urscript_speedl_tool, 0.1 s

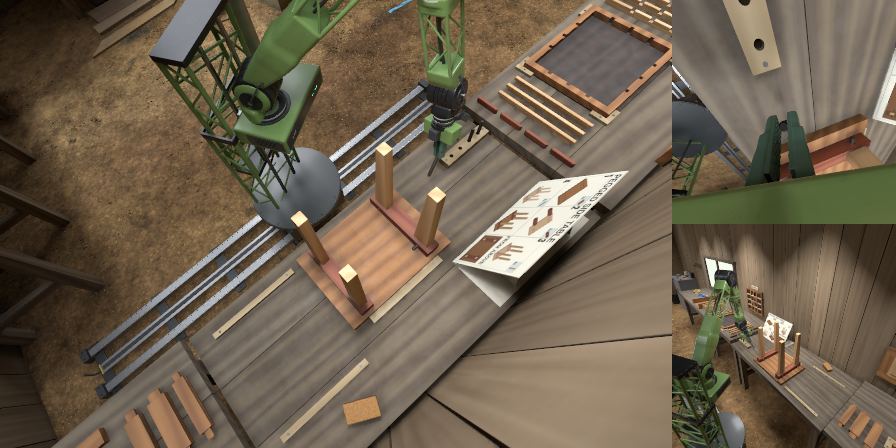R 213 1060 650, 1 95 -30, 65 -23 -73, 10. Base. Camera 1157, -12 92 37, 99 13 0

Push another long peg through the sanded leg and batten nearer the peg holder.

speedl(in_tool([-0.090, -0.028, 0.066, 0.05, -0.69, -0.11]), a=5)
rq_move(255)
set_base([0.000, 0.000, 0.00])
